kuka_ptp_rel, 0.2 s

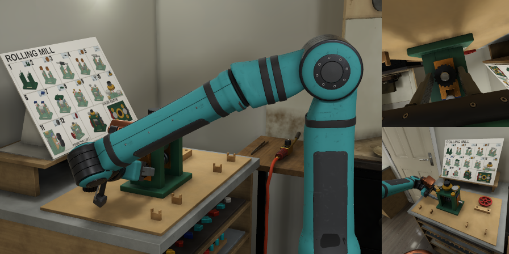R joints -12 -3 122 -63 95 124, 540 -97 79, -11 -93 -36, 99 -12 0, 50. Camera -54 1172 576, 33 -91 -27, -94 -34 0

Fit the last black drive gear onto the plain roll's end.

PTP_REL {A1 -0.22, A2 0.08, A3 -0.08, A4 0.12, A5 0.17, A6 0.09}
